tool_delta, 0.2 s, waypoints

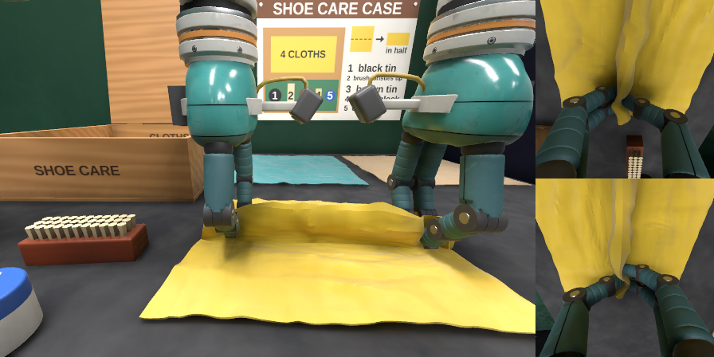R 151 111 184, 0 100 2, 3 -2 100, 0, tips 0 -7 140, 12 3 144, -12 4 144. L -37 112 195, 1 100 2, 2 2 -100, 0, tips 0 4 137, 12 -8 141, -12 -9 142. Base. Head 0 17. Camera 125, 0 29 96, 100 0 0

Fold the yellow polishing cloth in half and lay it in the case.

R500499504501500500500t500519490i500482490m500482491 L500500503500500500500t500487495i500516495m500515495 B500500500 E501499
